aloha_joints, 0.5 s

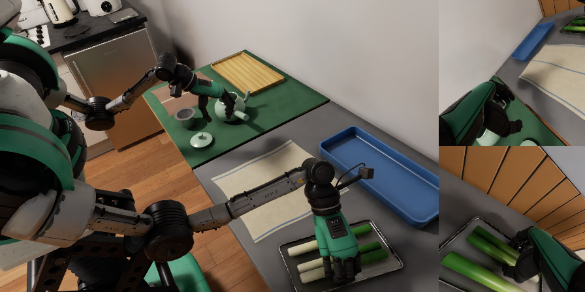R joints 35 2 10 68 -41 -100 88, 516 -402 20, 0 -1 -100, -26 -97 1, 38, tips 15 21 124, 21 74 125, 4 75 125, -12 75 122, -28 71 109. L joints 24 24 -27 118 22 -85 18, 480 99 144, 3 -1 -100, -94 33 -3, 45, tips 15 -17 125, 21 -77 125, 4 -77 125, -12 -77 122, -28 -79 109. Torso joints 305. Base. Camera 234 -616 692, 23 71 -66, 88 -44 -17
[0.426, 0.415, -0.469, 2.064, 0.391, -1.489, 0.314, 0.46, 0.015, -0.017, 0.125, 0.021, -0.077, 0.125, 0.004, -0.077, 0.125, -0.012, -0.077, 0.122, -0.028, -0.079, 0.109, 0.612, 0.043, 0.176, 1.179, -0.717, -1.742, 1.537, 0.39, 0.015, 0.021, 0.124, 0.021, 0.074, 0.125, 0.004, 0.075, 0.125, -0.012, 0.075, 0.122, -0.028, 0.071, 0.109, 0.305, 0.000, 0.000, 0.000]

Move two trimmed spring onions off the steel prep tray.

[0.425, 0.416, -0.469, 2.065, 0.391, -1.489, 0.314, 0.47, 0.015, -0.017, 0.125, 0.021, -0.076, 0.126, 0.004, -0.077, 0.125, -0.012, -0.078, 0.122, -0.028, -0.079, 0.109, 0.615, 0.041, 0.157, 1.296, -0.725, -1.825, 1.442, 0.24, 0.016, 0.034, 0.122, 0.021, 0.066, 0.124, 0.004, 0.072, 0.124, -0.012, 0.073, 0.121, -0.028, 0.071, 0.109, 0.305, 0.000, 0.000, 0.000]
